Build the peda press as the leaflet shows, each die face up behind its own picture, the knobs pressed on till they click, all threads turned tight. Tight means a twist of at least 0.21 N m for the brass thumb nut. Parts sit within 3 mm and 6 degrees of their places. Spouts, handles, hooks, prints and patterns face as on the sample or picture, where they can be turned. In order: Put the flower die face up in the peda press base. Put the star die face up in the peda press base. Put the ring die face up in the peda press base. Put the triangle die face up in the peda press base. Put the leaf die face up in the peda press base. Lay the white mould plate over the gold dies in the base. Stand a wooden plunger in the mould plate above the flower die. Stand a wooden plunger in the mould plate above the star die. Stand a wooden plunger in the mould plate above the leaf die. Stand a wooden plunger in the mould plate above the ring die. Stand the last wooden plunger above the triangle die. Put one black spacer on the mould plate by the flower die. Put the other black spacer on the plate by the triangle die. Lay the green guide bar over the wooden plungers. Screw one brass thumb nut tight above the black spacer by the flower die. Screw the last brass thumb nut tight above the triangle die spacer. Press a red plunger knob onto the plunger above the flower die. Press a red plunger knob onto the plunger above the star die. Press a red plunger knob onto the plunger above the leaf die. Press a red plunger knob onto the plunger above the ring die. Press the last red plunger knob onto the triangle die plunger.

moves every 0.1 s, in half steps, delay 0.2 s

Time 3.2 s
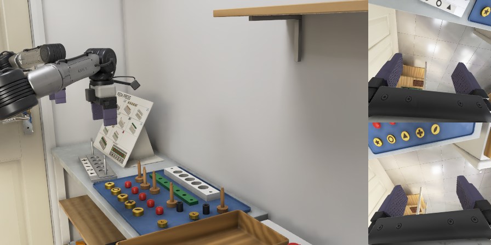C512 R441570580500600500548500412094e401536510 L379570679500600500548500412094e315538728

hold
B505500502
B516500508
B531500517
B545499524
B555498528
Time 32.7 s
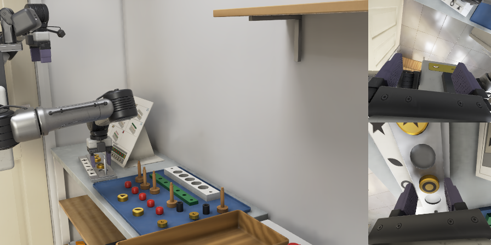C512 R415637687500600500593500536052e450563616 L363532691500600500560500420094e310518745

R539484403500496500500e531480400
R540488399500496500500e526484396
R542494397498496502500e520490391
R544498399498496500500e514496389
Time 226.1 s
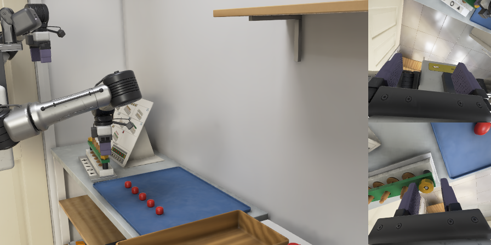C512 R425618664500600500530500405041e455547591 L363532691500600500560500420094e310518745

R548506447500464500500
R548516447500466500500
R546526449500466500500
R544532453500464500500
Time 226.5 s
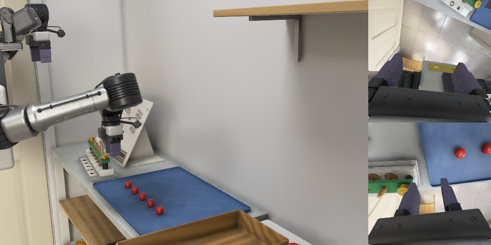C512 R435619653500600500554500416041e456549577 L363532691500600500560500420094e310517745

R539538457500464500500
R535544462500466498500e501520466
R526546470500466498500
R520544477498464500500
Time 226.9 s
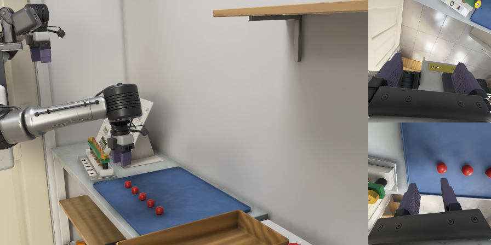C512 R444627644500600501574500433041e457554567 L363532691500600500560500420094e310517745

R513538487498464500500
R507532492500466500500
R502524496500474500500
R500516498500486500500
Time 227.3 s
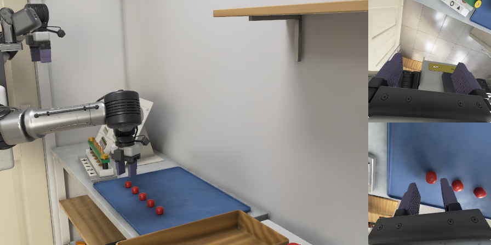C512 R447635640500600500589500454041e458559565 L363532691500600500560500420094e310517745

R500508500
hold
hold
R500500500
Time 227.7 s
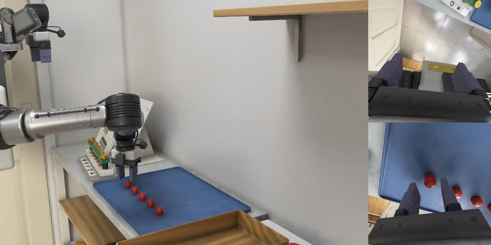C512 R447637640500600500592500460041e458560565 L363532691500600500560500420094e310517745

hold
R502508500
R502524500
R500532500
R500530500
R500522500
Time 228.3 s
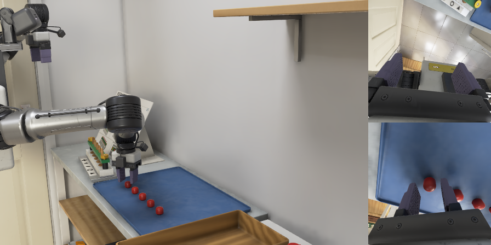C512 R447641640500600500591500460041e458562566 L363532691500600500560500420094e310517745

R500510500
hold
hold
R500500500500500500460
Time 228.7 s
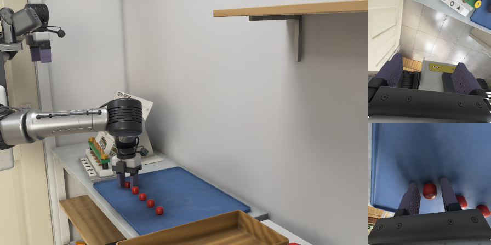C512 R447644640500600500591500460041e458564566 L363532691500600500560500420094e310517745

hold
hold
hold
hold
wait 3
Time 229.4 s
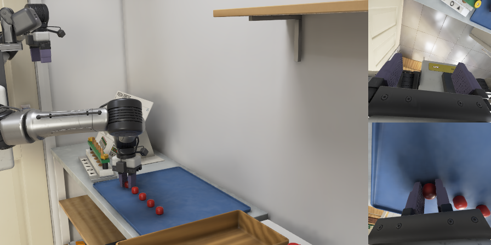C512 R447644640500600500591500460023e458564566 L363532691500600500560500420094e310517745

R500494500
R500482500
R495462508500498500500e498476502
R491442517500496500500e497466508
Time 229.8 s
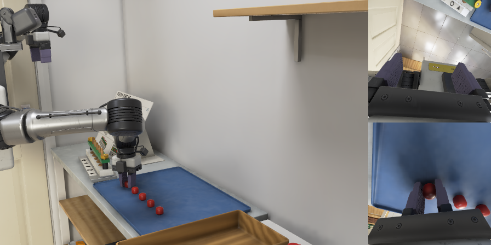C512 R447643640500600500591500460023e458563566 L363532691500600500560500420094e310517745

R481430537500492500500e496458528
R472426554500486500500
R463430569500480500500
R456438579500478500500
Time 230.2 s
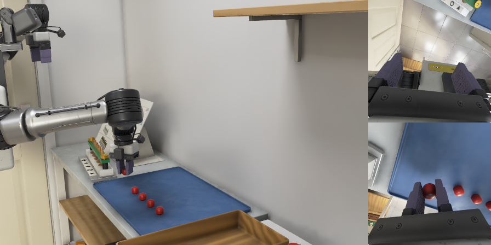C512 R443629647500600500594500465023e458555571 L363532691500600500560500420094e310518745

R452450585500478500500
R452456587500478500500e485472591
R451462589500476500500e481476591
R451466591502476500500e477484591
